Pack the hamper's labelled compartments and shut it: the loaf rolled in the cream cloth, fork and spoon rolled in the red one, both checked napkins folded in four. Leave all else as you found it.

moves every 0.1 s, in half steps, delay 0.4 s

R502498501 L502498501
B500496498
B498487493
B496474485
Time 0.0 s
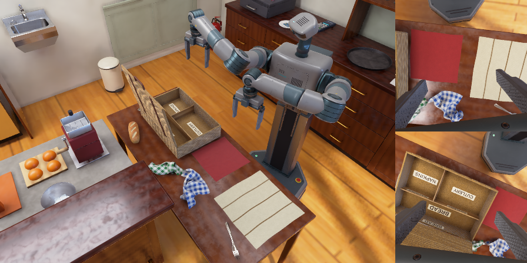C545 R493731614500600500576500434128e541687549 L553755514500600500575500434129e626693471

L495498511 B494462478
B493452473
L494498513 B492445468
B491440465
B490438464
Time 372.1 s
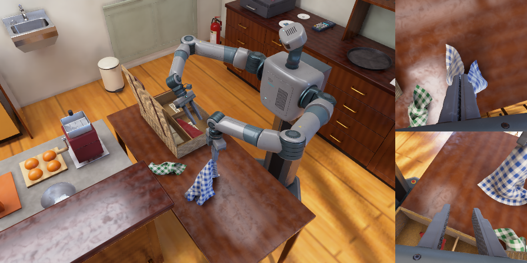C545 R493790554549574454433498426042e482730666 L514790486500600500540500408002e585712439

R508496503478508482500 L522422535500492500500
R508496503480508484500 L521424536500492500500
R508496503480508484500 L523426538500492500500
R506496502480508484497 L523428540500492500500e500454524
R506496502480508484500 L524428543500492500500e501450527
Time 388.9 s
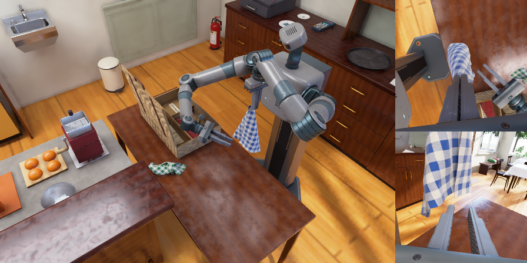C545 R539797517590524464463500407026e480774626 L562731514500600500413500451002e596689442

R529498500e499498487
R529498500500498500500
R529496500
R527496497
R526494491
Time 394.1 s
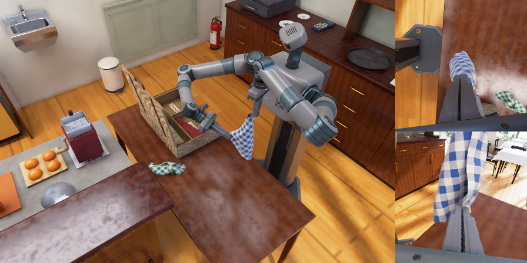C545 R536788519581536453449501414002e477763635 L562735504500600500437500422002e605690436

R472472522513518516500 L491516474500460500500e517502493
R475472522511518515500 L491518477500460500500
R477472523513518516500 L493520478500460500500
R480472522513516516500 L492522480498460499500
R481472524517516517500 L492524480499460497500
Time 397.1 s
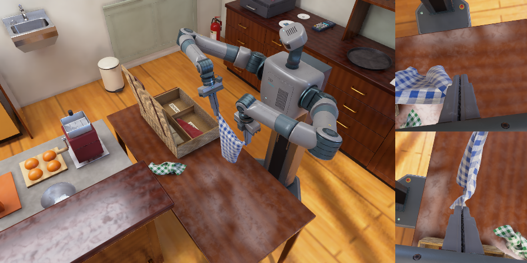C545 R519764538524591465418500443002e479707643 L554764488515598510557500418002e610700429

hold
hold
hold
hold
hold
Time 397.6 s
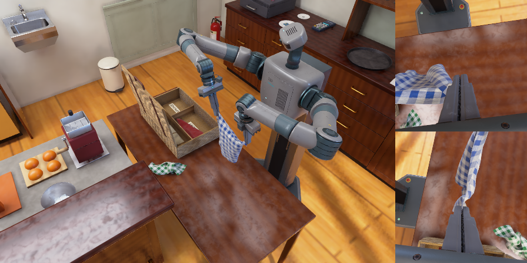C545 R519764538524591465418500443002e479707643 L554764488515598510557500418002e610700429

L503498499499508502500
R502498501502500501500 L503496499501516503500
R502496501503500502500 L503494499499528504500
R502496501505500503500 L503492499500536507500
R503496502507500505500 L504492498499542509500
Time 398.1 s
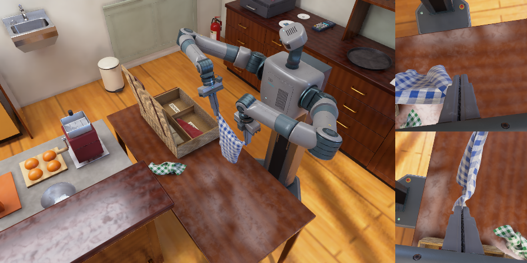C545 R519764538524591465418500443002e479707643 L554764488515598510557500418002e610700429

R502498504507500505500 L504492498499542509500e497504501
R503496502507500505500 L506492499500544507500e497504501
R502496501507500505500 L504490501500544507500e501502498
R501496503507502505500 L503490499500544507500
R501496503505502506500 L503492499500544507500
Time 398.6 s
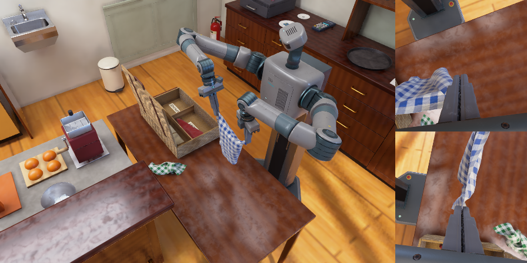C545 R519763538523592468418500443002e479705641 L554763488512599506536502407002e610701429

R501496503505500506500 L503492499498544506500
R502496501507500505500 L503492499499544509500
R501498503507500505500 L503490499499544509500
R501498503505500503500 L503490499499544509500
R501496503505500503500 L504490501500542507500e505504496
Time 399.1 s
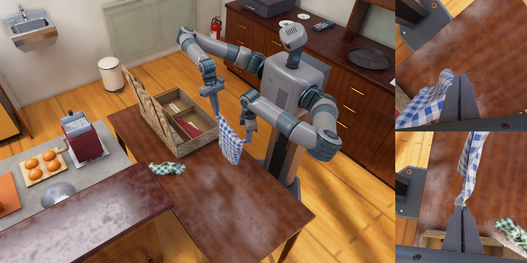C545 R519763539519594472418500443002e479702638 L554761488508600503504503400002e610702428

R502496504505500503500 L504492501500542507500
R503496502505500503500 L503492499498536506500
R503498502505500503500 L503494499499528504500
R502498501
hold
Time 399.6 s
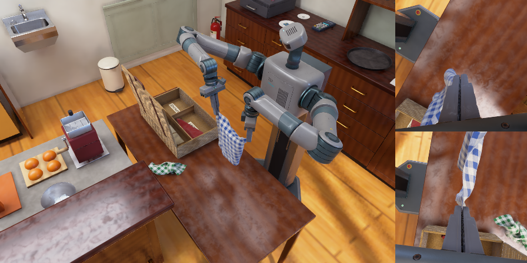C545 R518763539517596476418500443002e480700635 L554759488503600501472501404002e611704427

hold
hold
hold
hold
hold
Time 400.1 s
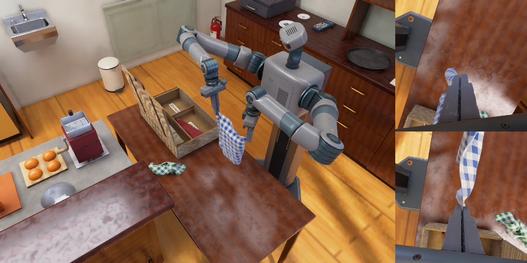C545 R519762539515597479418500443002e480698633 L554759487500600500457500410002e612704427

L501498503
hold
hold
hold
hold
hold
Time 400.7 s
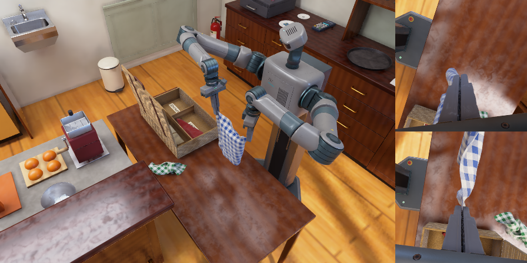C545 R519762539515597479418500443002e480698633 L554759487501600500458500409002e612704427

R504476498498500499500 L500510507501502506500
R505450496497498498500 L496522512505502511500
R507416493495496497500 L493538517507500517500
R510398492495496497500 L489546519511500522500
R511402491495496497500 L490542518510500521500
R509424494495496497500 L494532515507500517500e519530486
R505454496497498498500 L496518512505500511500e513516492
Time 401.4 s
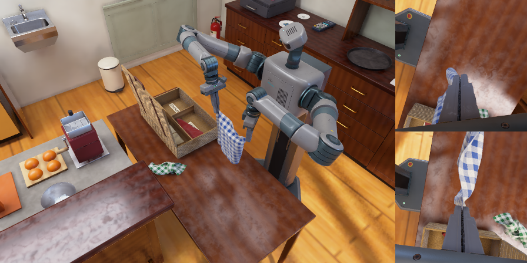C545 R519758539516596478418501442002e480697634 L553761489497600501457500410002e612706426

hold
hold
hold
hold
hold
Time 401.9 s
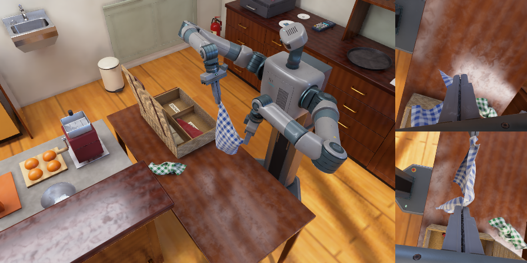C545 R520741537519595475420500440002e483692634 L552768492485599507457500410002e616712423

hold
L502498501
hold
hold
hold
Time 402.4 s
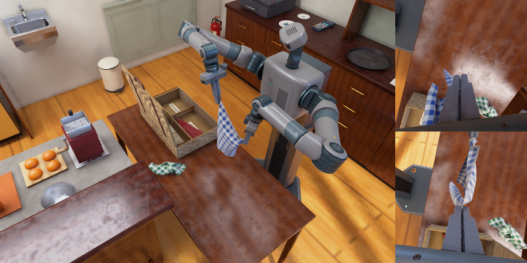C545 R520741537519595475420500440002e483692634 L551769492484599507457500410002e616713423

hold
hold
hold
hold
hold
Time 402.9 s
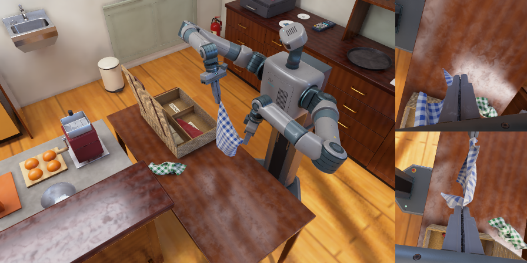C545 R520741537519595475420500440002e483692634 L551769492485599507457500410002e616713423

hold
hold
hold
hold
hold
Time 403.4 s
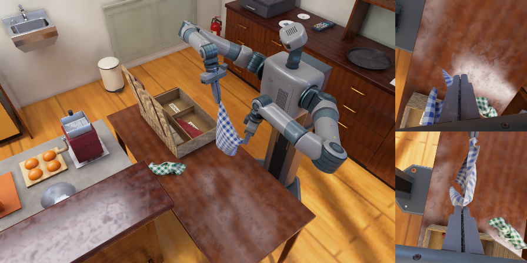C545 R520741537519595475420500440002e483692634 L551769492485599507457500410002e616713423

hold
hold
hold
hold
hold
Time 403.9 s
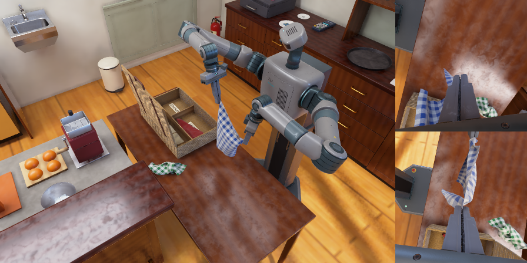C545 R520741537519595475420500440002e483692634 L551769492485599507457500410002e616713423

hold
hold
hold
hold
hold
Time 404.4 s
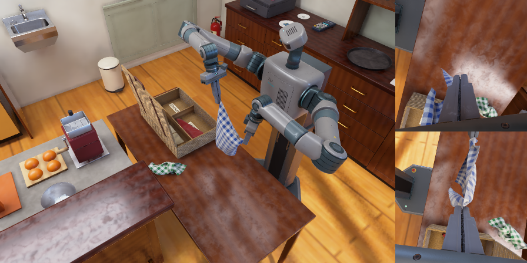C545 R520741537519595475420500440002e483692634 L551769492485599507457500410002e616713423

hold
hold
R501508503 L503498499500502500500
R502518504 L504498498498502499500
R500532507 L505498496498504496500
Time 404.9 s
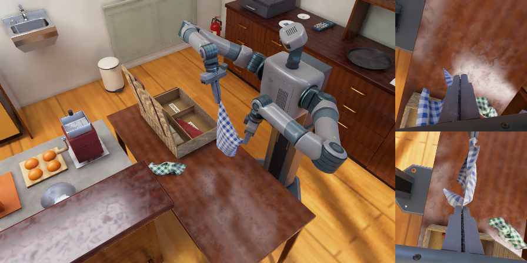C545 R520741537519595475420500440002e483692634 L551769492485599507457500410002e616713423

R497542508e493518507 L506496495498506496500
R496548509 L506496495496506495500
R496550509 L506494495496506495500
R499550509 L506496495496506495500
R499552509 L506496495497506493500
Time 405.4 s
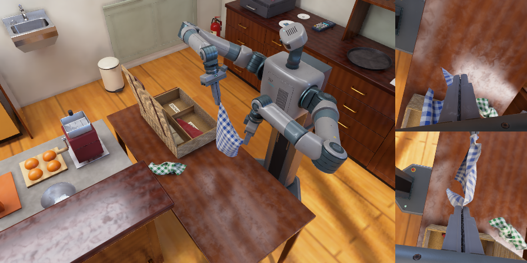C545 R520745538519595475420500440002e482693634 L552769491486599507456500410002e616713423

R497550508 L509496494497506493500
R497548508 L509494494498506496500
R499540509 L506496495498504496500
R501530506 L505496496
R502518504 L504498498498502499500
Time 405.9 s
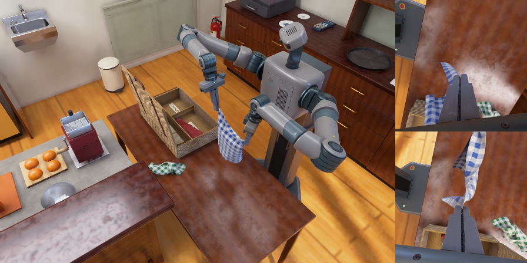C545 R519756539519595475420500440002e481698636 L553768490490599505452500412002e615712424

hold
hold
hold
hold
hold
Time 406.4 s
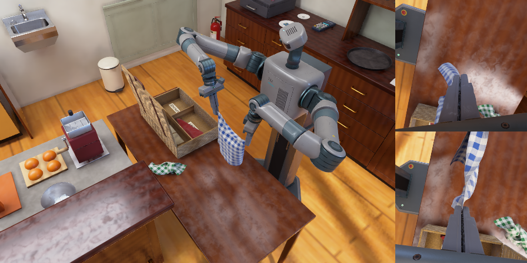C545 R518764540519595475420500440002e479703638 L553767489493600504450500413002e615712424

hold
hold
hold
hold
hold
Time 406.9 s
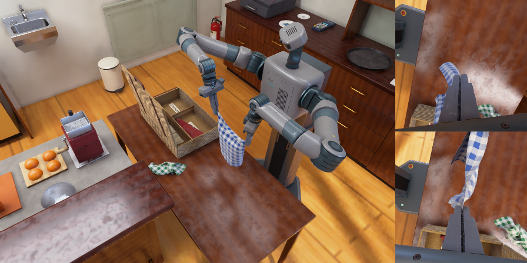C545 R518764540519595475420500440002e479703638 L554768489493600504450500414002e615712424

hold
hold
hold
hold
hold
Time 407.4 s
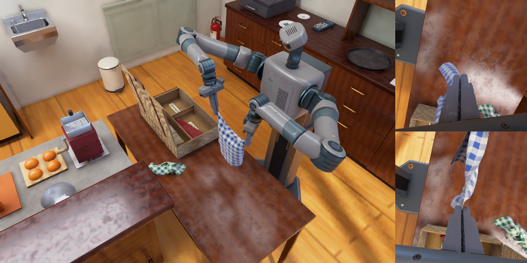C545 R518764540519595475420500440002e479703638 L554768489493600504450500414002e615712424

hold
hold
hold
hold
hold
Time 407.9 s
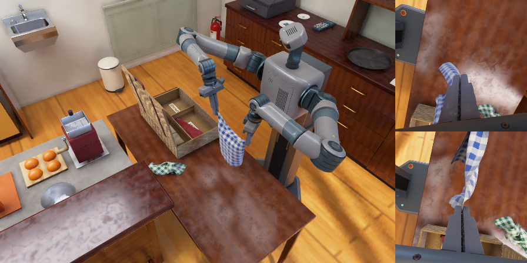C545 R518764540519595475420500440002e479703638 L553768489493600504450500414002e615712424

hold
hold
hold
hold
hold
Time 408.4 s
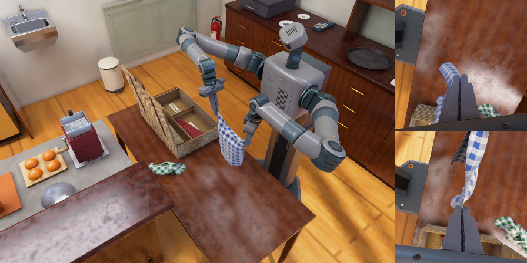C545 R518764540519595475420500440002e479703638 L553768489493600504450500414002e615712424

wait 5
B499502500
B494508500
B485519500
B476531501
B470540501
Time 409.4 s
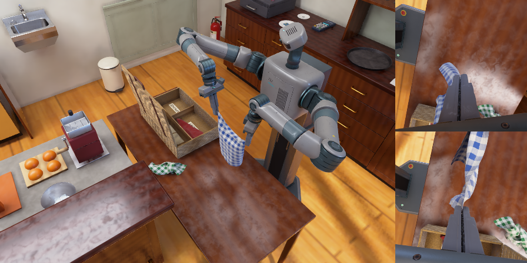C545 R518764540519595475420500440002e479703638 L553768489493600504450500414002e615712424

B467544501
B467543501
B471537501
B479528500
B488516500
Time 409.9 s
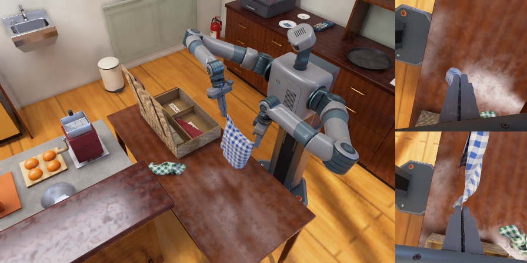C545 R532764536519595475420501440002e494702632 L568767484493600504450500413002e631712419

hold
hold
hold
hold
hold
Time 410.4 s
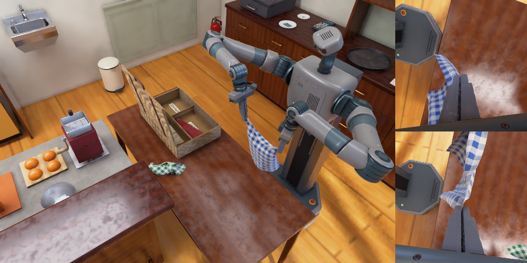C545 R555763527518595475420500440002e515703625 L591767476492600504450500413002e651712412

L510496500
hold
hold
hold
hold
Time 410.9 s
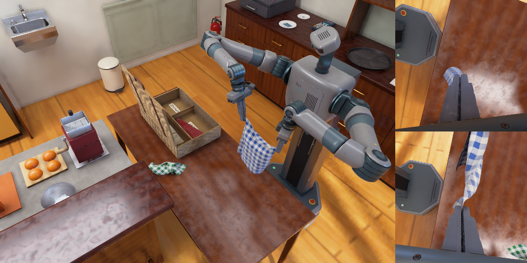C545 R553764528519595475420500440002e514703625 L589768477493600504450500413002e651712412

hold
hold
hold
R503508499 L503508499
R503518499 L503520499499500497500
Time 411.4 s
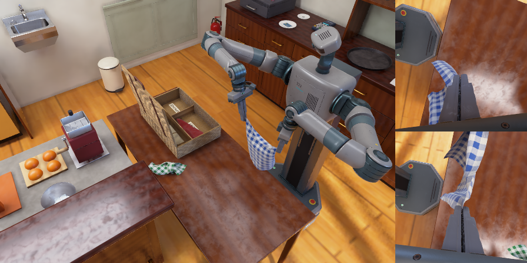C545 R554764528519595475420500440002e515703625 L589768477493600504450500413002e651712412

R503530499498500499500 L503536499498500496500
R502538497 L501546498496500495500
R501544498497502498500 L501552498496502495500
R501546498 L499554497496502495500
R499546497 L498556496497502493500
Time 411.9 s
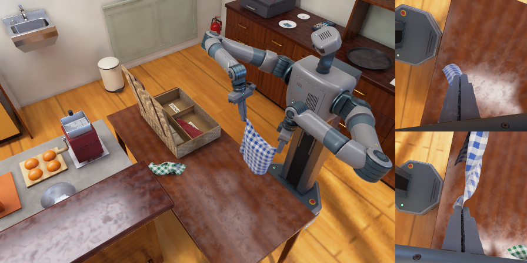C545 R554764528519595475420500440002e514703625 L590768476493600504450500413002e651712412

R498546496496500499500 L496554495495500494500e478524504
R492548497 L493552495496496492500
R487548498494500498500 L488550496495494494500
R479544502 L477544501496490492500
R472538502495502497500 L469540503496488495500
